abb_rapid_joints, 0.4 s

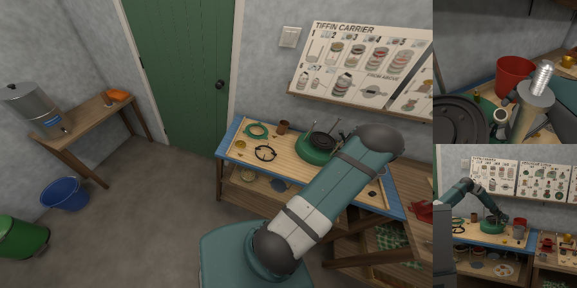R joints 60 50 86 -3 47, 457 -606 105, 54 -5 -84, -9 -100 0, 23, tips 15 21 124, 15 73 125, 7 44 73. Torso joints 624. Base. Camera 17 161 773, 65 -10 -75, -15 -99 0
MoveAbsJ [59.6,49.7,85.8,-3.4,46.9], vmax, fine, tool0;
g_MoveTo 22.8;
Set_thumb [15.0,20.5,124.0];
Set_index [15.2,73.2,125.4];
Set_middle [6.5,43.6,73.3];
Set_torso [624.0];
Set_base [0.0,0.0,0.0];

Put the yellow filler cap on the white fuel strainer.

MoveAbsJ [59.6,48.2,85.9,-2.0,46.9], vmax, fine, tool0;
g_MoveTo 23.2;
Set_thumb [14.8,20.4,124.0];
Set_index [15.2,73.9,125.5];
Set_middle [6.5,44.0,73.2];
